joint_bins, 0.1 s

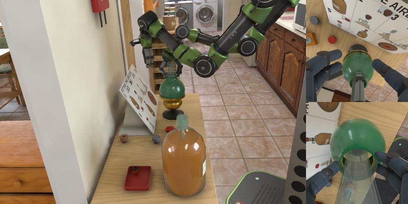R joints -34 32 79 15 -74 157, 588 159 253, 0 0 -100, -53 -85 0, 53, tips 0 -35 145, 12 36 146, -12 35 146. L joints 10 31 98 27 -97 146, 649 278 347, 0 0 -100, 83 -56 0, 48, tips 0 33 145, 12 -32 146, -12 -32 147. Torso joints 687. Base. Camera -274 1306 777, 60 -68 -43, -77 -63 -7

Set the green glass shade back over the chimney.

128 128 128 128 128 128 111 128 123 128 128 132 128 128 131 128 128 128 128 128 128 128 99 128 128 128 128 128 128 128 128 128 128 128 128 128
